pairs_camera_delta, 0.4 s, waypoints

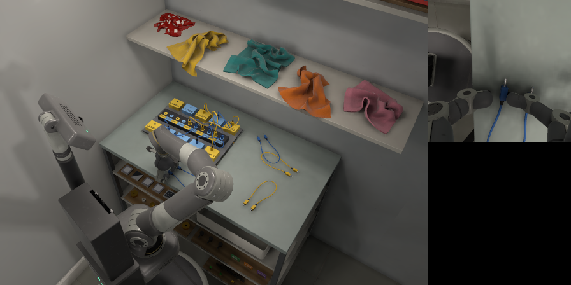R -204 145 1718, 3 58 81, 56 -68 47, 20, tips 0 -23 158, 30 125 157, 0 20 160, -30 123 158. Base. Camera 1381, 0 -67 -74

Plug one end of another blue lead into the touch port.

position x=-9 y=+10 z=-3 rotation rx=-4.5 ry=-2.9 rz=+1.3 grip=+1 thumb thumb_x=+0 thumb_y=+0 thumb_z=+0 index index_x=+0 index_y=+0 index_z=+1 middle middle_x=+0 middle_y=+0 middle_z=+0 ring ring_x=+0 ring_y=+2 ring_z=-2 | base forward=+0 left=+0 turn_left=+0.0
